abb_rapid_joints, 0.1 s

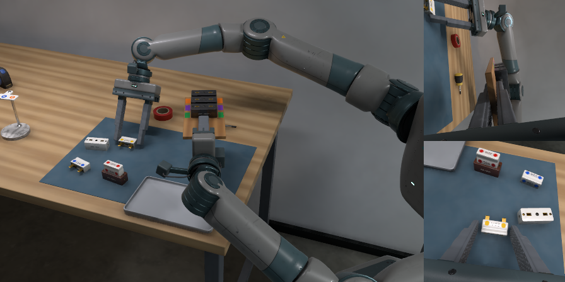R joints -65 124 53 53 142 -69 -67, 743 -542 19, 36 45 -82, 79 -62 0, 62. L joints 73 -5 -53 65 128 -58 30, 594 -314 172, -35 -94 -1, 0 -1 100, 9. Torso joints 446. Camera 909 549 761, -30 -76 -57, -93 36 0
T_ROB_R: MoveAbsJ [-65.5,124.1,53.4,53.4,141.9,-68.9,-66.7], vmax, fine, tool0;
T_ROB_R: g_MoveTo 62.4;
T_ROB_L: MoveAbsJ [73.1,-5.1,-52.7,64.7,127.8,-58.1,29.7], vmax, fine, tool0;
T_ROB_L: g_MoveTo 8.7;
Set_torso [446.0];

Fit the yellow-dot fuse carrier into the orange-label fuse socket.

T_ROB_L: MoveAbsJ [72.9,-5.1,-52.5,64.8,127.9,-58.0,29.4], vmax, fine, tool0;
T_ROB_L: g_MoveTo 0.1;
